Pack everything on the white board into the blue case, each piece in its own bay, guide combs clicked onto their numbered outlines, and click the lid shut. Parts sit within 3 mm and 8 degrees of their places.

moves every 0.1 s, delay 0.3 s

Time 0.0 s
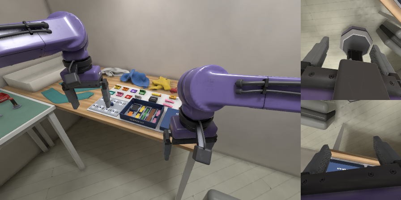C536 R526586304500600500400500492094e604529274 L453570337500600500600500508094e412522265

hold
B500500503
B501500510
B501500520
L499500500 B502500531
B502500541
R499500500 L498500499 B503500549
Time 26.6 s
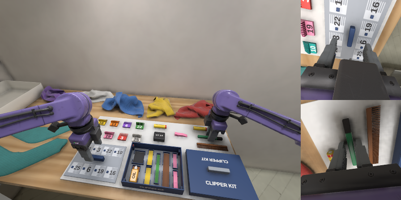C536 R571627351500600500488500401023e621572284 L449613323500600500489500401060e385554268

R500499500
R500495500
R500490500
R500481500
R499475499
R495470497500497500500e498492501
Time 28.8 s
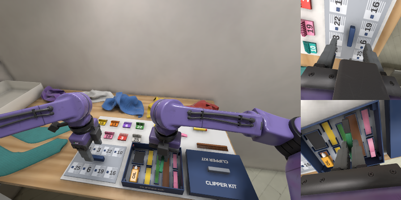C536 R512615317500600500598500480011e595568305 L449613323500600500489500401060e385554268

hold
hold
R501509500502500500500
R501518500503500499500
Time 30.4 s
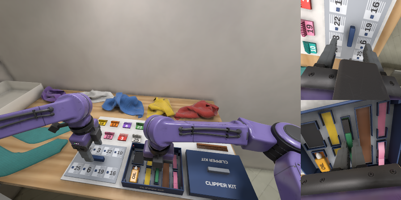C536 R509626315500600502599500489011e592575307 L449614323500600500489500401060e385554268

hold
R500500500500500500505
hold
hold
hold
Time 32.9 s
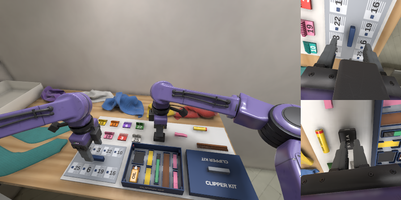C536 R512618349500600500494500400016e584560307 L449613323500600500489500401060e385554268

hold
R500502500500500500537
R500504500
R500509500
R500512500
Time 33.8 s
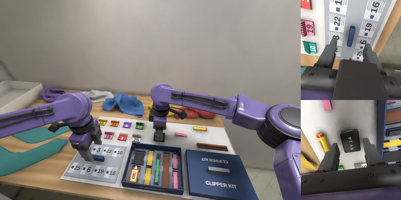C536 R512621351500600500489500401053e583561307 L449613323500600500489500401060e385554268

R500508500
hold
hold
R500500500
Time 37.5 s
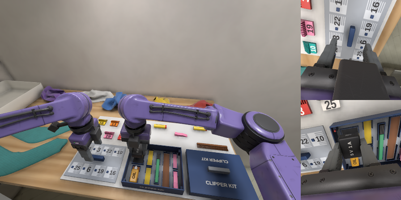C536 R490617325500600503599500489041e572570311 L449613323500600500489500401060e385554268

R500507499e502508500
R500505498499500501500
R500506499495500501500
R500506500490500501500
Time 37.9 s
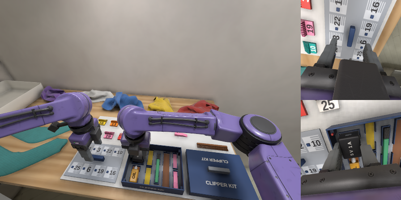C536 R490623325501600509599500489041e573573312 L449613323500600500489500401060e385554268

R500505500491500501500
hold
hold
hold
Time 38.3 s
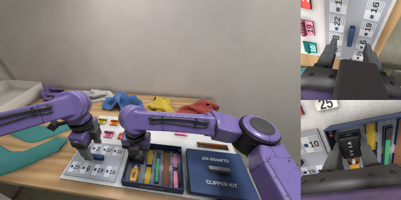C536 R490624325500600504599500489041e573574312 L449611323500600500489500401060e385553268

R500500500500500500510
R500500500500500500504
hold
R500500500
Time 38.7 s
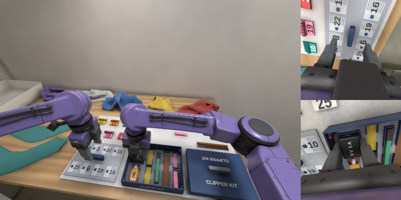C536 R490624325500600500599500489041e573575312 L449611323500600500489500401060e385553268

R500499500
R501495500
R500489500
R500480500
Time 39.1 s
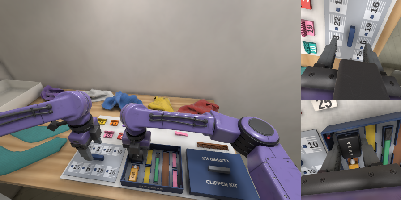C536 R490624325500600500599500489045e573575312 L449612323500600500489500401060e385553268

R500473501500501500500
R502470504500504500500
R506473510502511499500e502482497
R514482524504525498500e506482496
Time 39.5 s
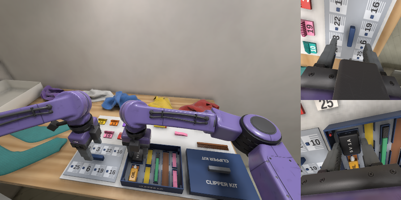C536 R490621325500600500599500489045e573573312 L449612323500600500489500401060e385553268

R522491539507540497500e506483496
R530497551508553496500e505480495
R534500557509560494500e499479495
R536504559508564492500e489480496
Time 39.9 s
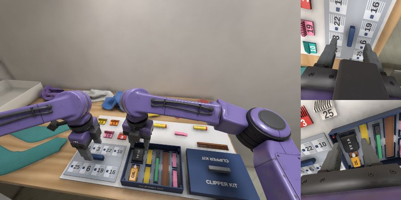C536 R492612328501600502597500477045e573566311 L449611323500600500489500401060e385553268

R537507558507564490500e478485499
R535511555505561489500e470492500
R532512550504556489500e464500502
R524510537502542492500e468504502
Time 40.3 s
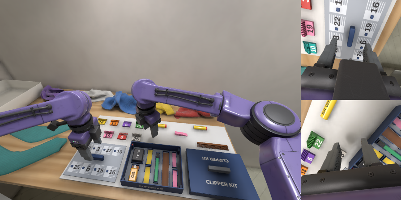C536 R503612349513599507555499417045e573559309 L449611323500600500489500401060e385553268

R515507523501527495500e477506502
R508504510501513497500e488505502
R503502504
R501500501
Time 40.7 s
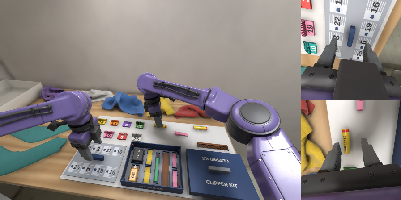C536 R513616365526597498497499400045e563558309 L449612323500600500489500401060e385553268

R500500500500500500500
hold
hold
R501507501500500500484
R501513502
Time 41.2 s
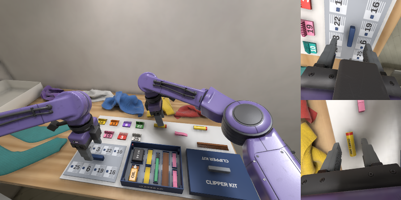C536 R515617367527596497489500401045e560560310 L449612323500600500489500401060e385553268

R501519501
R500520501
R500518500
R500514500
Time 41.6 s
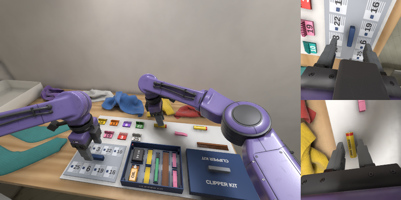C536 R515619367527596497489500401029e560560310 L449612323500600500489500401060e385553268

hold
hold
R500501500
hold
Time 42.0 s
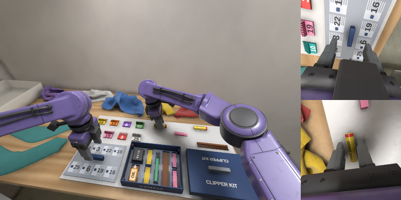C536 R515625367528596497489500401029e559563311 L449612323500600500489500401060e385553268

hold
R500500500500500500484
hold
hold
hold
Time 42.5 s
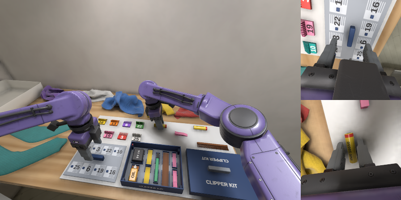C536 R515626367527596497489500401029e560563311 L449612323500600500489500401060e385553268

R500497500
R500493500500500500495
R500486500
R500478499
R500471497500498500500e502488497
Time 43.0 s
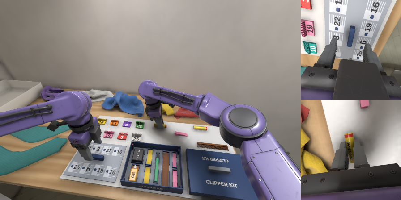C536 R515625367527596497489500401017e560563311 L449612323500600500489500401060e385553268

R499467492500494500500
R495472478500483500500
R489482458500468500500e531482494
R484492438500453500500e541488494
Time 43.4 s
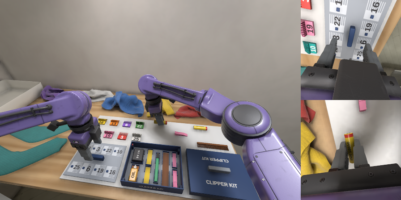C536 R515618367527596497490500400017e560560310 L449612323500600500489500401060e385553268

R481497424499443500500e542495494
R479499418499437500500e537502495
R477501415499435500500e528510498
R477503416499436500500e520513500
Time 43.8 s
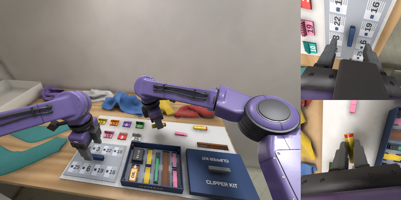C536 R512612355527596506521501402017e569554308 L449612323500600500489500401060e385553268

R477504419499439500500e511517503
R481504433500450500500e504514503
R487503452500465500500e500512503
R492502473499480500500
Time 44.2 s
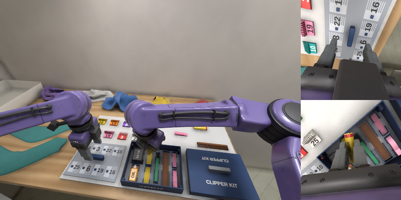C536 R505612328516596523581500442017e580556307 L449611323500600500489500401060e385553268

R496501488499490500500
hold
hold
R500500499
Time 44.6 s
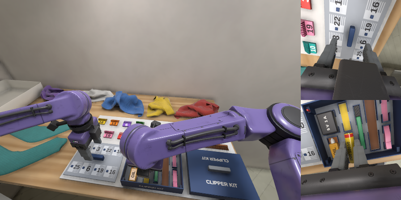C536 R500613309504596528599500487017e581560308 L449611323500600500489500401060e385553268

hold
R500502499
R499509499503500499500
R498518499506500499500
R498522500507499499500
R499521501505499500500
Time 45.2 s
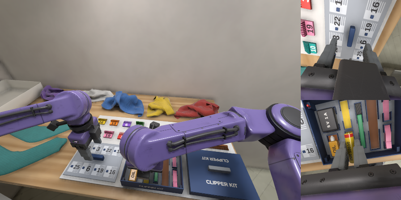C536 R500613308503596527599500489017e581561308 L449611323500600500489500401060e385553268

R500516502503500500500
R500510501
R500507499
R499505498499500500500
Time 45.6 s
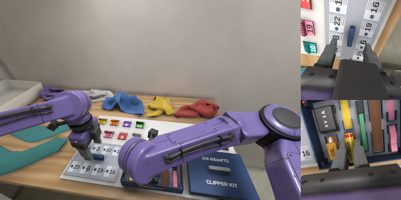C536 R499620308504594533599500489017e579563309 L449611323500600500489500401060e385553268

R500504498496500501500
R500502500492500501500
R500501500493500501500
hold
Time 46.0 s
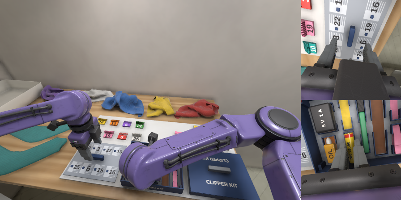C536 R499623308504594534599500489017e578564310 L449611323500600500489500401060e385553268

hold
hold
R500504500500500500490
R501508500
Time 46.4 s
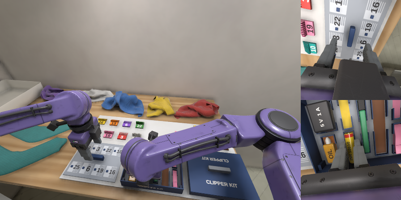C536 R499623308503596528599500489017e579566310 L449611323500600500489500401060e385553268

R500511500
R501513500
R500512500
R500511500
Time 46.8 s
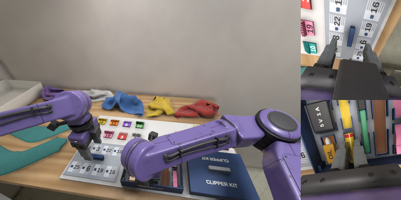C536 R499624308503596528599500489017e579566310 L449611323500600500489500401060e385553268

R500506500
R500501500
R500500500
hold
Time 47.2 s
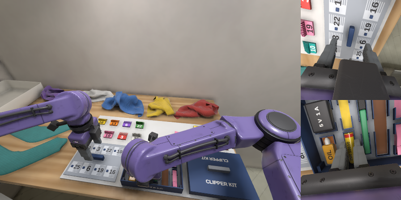C536 R499625309503596528599500489017e579567310 L449611323500600501489501401060e385553268

hold
hold
hold
R500500500499500500510
R500500500499500500506
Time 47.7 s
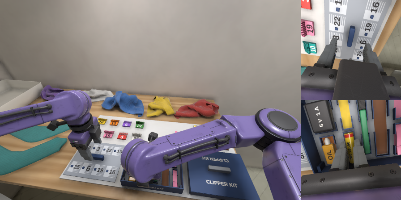C536 R499625308503596528599500489017e579566310 L449611323500600500489500401060e385553268

hold
hold
R500497499
R500492499
R500483500
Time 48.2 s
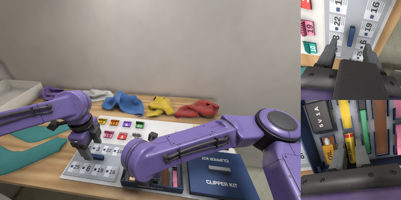C536 R499625308503596527599500489023e579566310 L449611323500600500489500401060e385553268

R500473500
R502468502500501500500e503480494
R504469504499504500500e505482494
R512477513498513500500e510485493
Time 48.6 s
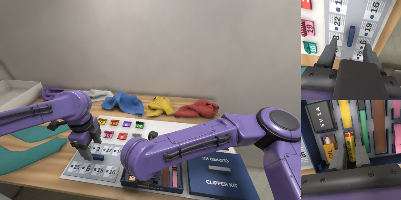C536 R499623308503596527599500489023e579564309 L449611323500600500489500401060e385553268

R522487525496525501500e517489492
R534495538494537502500e524493490
R542499548492547504500e528496489
R547501554492553505500e529498488
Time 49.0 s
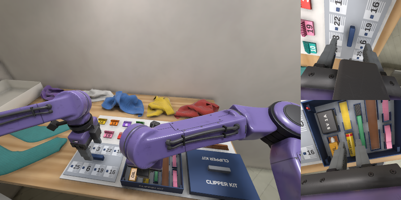C536 R500612309504596526599500484023e581558307 L449611323500600500489500401060e385553268

R548502556493555506500e526500489
R547505557494556507500e524504490
R546509557496556508500e521507492
R544512555497553508500e518509493
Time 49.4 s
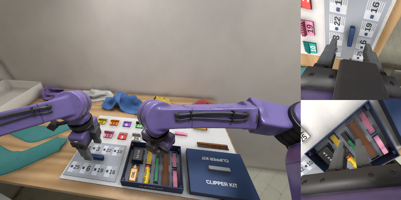C536 R511611322510598516584500446023e590556304 L449611323500600500489500401060e385553268

R541513551499549508500e515510495
R533511541500539506500
R521507527501526504500
R511504515501514502500
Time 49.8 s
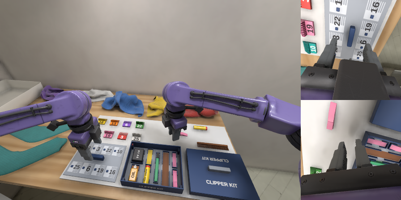C536 R526613341507600502533500406023e597558301 L449611323500600500489500401060e385553268

hold
hold
hold
hold
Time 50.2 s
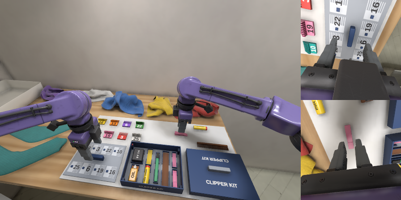C536 R537617355500600499489499401023e600560300 L449611323500600500489500401060e385553268

R501507499500499500503
R501513498
R502519498500499500500
R501520499
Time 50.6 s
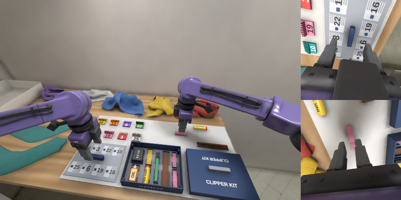C536 R537617356500600500487500401024e600560300 L449611323500600500489500401060e385553268

R500518499
R500514500
R500509500
hold
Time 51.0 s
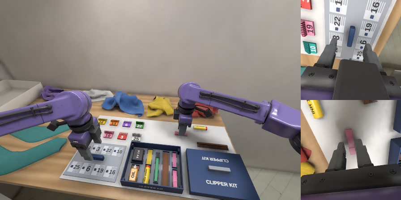C536 R537623355500600500488500401026e601562300 L449611323500600500489500401060e385553268

hold
hold
hold
R500499500500500500484
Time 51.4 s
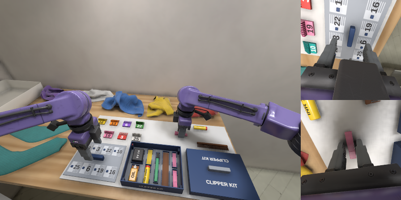C536 R537626355500600500488500401026e601563301 L449611323500600500489500401060e385553268

hold
hold
R500500500
R500498500
R500493500
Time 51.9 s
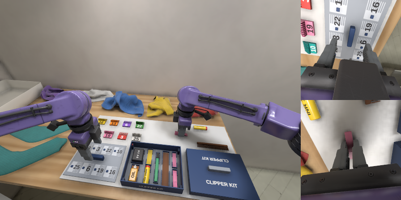C536 R537626355500600500488500401013e601563301 L449611323500600500489500401060e385553268

R500486500e501499499
R500478500e501493497
R500472498500498500500e500490497
R499468497500495500500e500487496
R496471490500487500500e501490496
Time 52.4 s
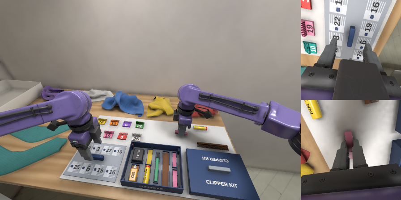C536 R537623355500600500488500401013e601563300 L449611323500600500489500401060e385553268

R493480482500476500500e504496496
R490490473500464500500e507502496
R488496466499454500500e509506496
R486499462499448500500e509509497
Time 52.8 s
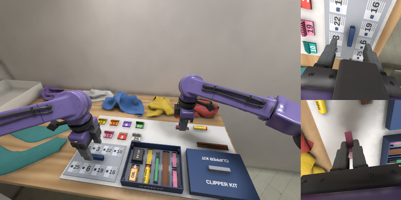C536 R537613353500600500497500400013e601559299 L449611323500600500489500401060e385553268

R485500460499445500500e509510497
R485500460500444500500e506511499
R485500460500444500500e504511500
R486500462500447500500e502511501
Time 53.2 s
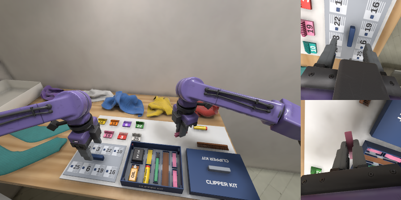C536 R533612342500600500549500413013e604561298 L449611323500600500489500401060e385553268

R487500465499451500500
R489500472499461500500
R493500481499474500500
R496500489500486500500
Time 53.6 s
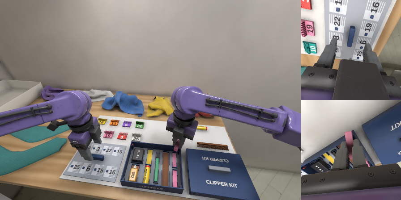C536 R528611329500600500591500460013e606564298 L449611323500600500489500401060e385553268

hold
hold
hold
R500506500502500500500 Le500496501
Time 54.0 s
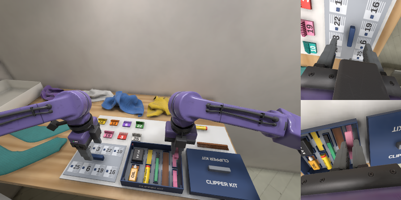C536 R526611322500600500599500489013e605566298 L449611323500600500489500401060e385553268

R500511500505500500500
R500505500506500500500
R500499500506500499500
R500511501505500499500
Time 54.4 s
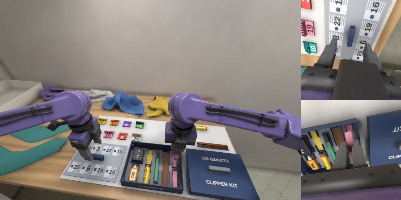C536 R526613322500600501599500490013e606567298 L449612323500600500489500401060e385553268

R500530500
R500533500501500500500
R500523500
R500511499
